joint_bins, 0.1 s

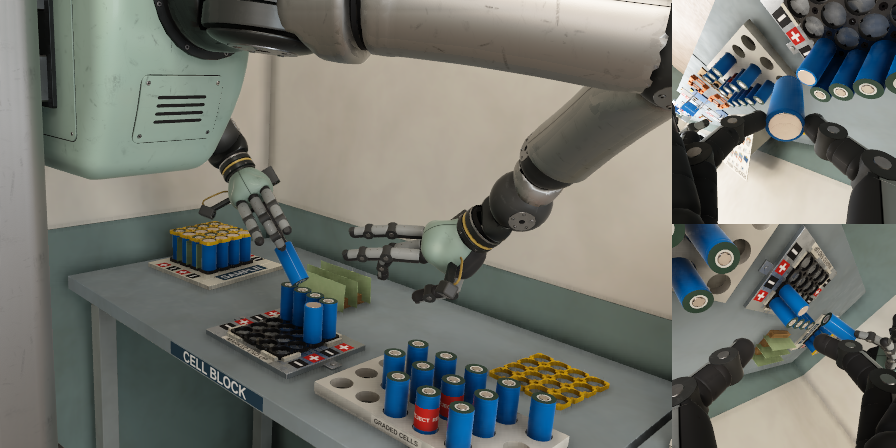R joints 82 69 -112 117 -29 18 5, 429 -156 180, 4 74 -67, -66 53 54, 46, tips 0 -33 144, 23 102 129, 0 31 146, -23 102 129. L joints 77 62 -104 118 -34 11 4, 432 106 178, 2 -70 -71, 73 49 -47, 27, tips 0 24 144, 23 -88 141, 0 -20 146, -23 -78 145. Torso joints 892. Base. Camera -371 -715 511, 73 64 -25, 67 -74 5

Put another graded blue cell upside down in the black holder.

138 126 122 128 116 122 130 94 128 128 128 128 128 128 128 128 128 128 128 128 135 120 124 131 119 115 138 23 128 128 128 128 128 128 128 128 128 128 128 128 128 128 128 128
